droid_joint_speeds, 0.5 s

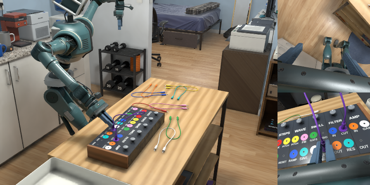R joints 43 106 -81 83 -20 5 127, 374 -729 893, 73 -31 -60, -39 -92 0, 11. L joints -20 126 52 115 -48 97 -130, 330 252 1153, 0 0 -100, 0 -100 0, 110. Torso joints 357. Base. Camera 546 -1992 1621, -3 91 -41, 100 4 1

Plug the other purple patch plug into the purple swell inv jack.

[0.06, -0.02, -0.07, -0.01, 0.01, -0.02, -0.03, 1.00, 0.00, 0.00, 0.00, 0.00, 0.00, 0.00, 0.00, 0.00, 0.000, 0.000, 0.000, 0.000]
